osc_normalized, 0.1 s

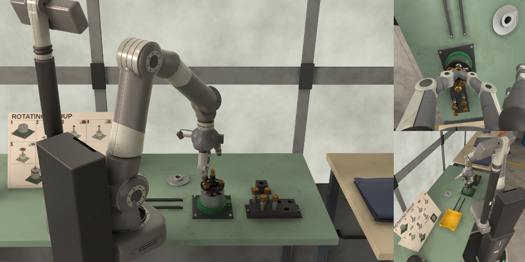R 460 74 157, 0 0 -100, 81 58 1, 0, tips 0 -13 176, 30 123 158, 0 6 177, -30 123 158. Camera -634 -1078 1088, 61 66 -44, 74 -67 1

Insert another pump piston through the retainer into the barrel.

[0.004, 0.006, -0.047, 0.000, 0.000, 0.000, 1.00, 0.000, 0.011, -0.008, 0.000, -0.019, 0.007, 0.000, -0.020, -0.012, 0.000, -0.020, 0.008]
